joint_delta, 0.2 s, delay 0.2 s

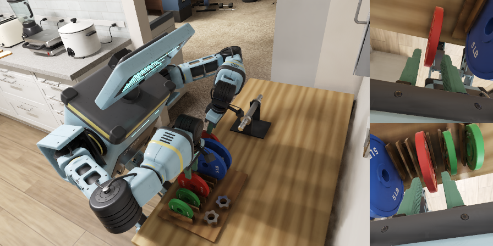R joints 135 24 -90 116 -72 89 -87, 386 -50 166, -9 -1 -100, -1 -100 1, 32. L joints 129 50 -88 127 -63 98 -102, 342 197 157, -33 1 -95, -2 -100 0, 32. Torso joints 328. Base. Camera 770 -560 884, -47 63 -62, 85 51 -13

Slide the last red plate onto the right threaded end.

L484501495501492492496500
